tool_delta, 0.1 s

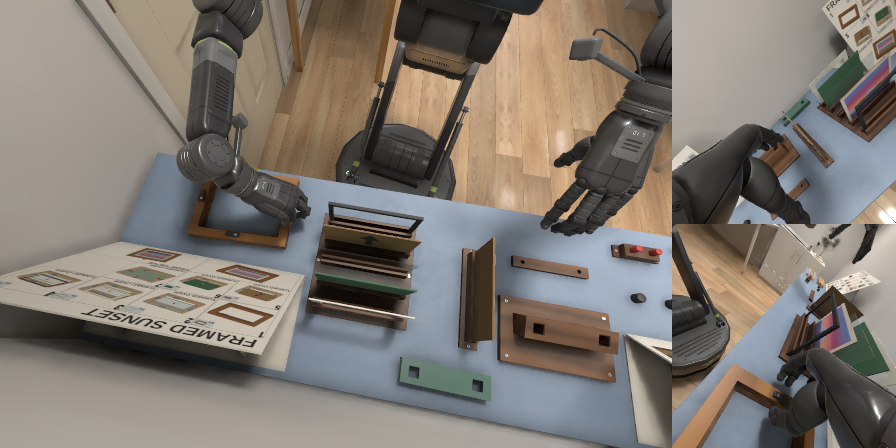R -104 649 278, 0 100 1, 98 0 -20, 36, tips 15 21 124, 24 72 125, 6 73 125, -10 40 66, -21 39 59. L 354 454 224, 0 100 0, 35 0 94, 96, tips 15 12 123, 21 -106 124, 4 -106 125, -13 -107 122, -28 -104 102. Base. Camera 1446, 1 94 35, 100 -1 0

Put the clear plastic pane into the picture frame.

R501503462500500513491t500505500i499495500m500495500r500500500l500500500 L500500500500500500500 B500500500
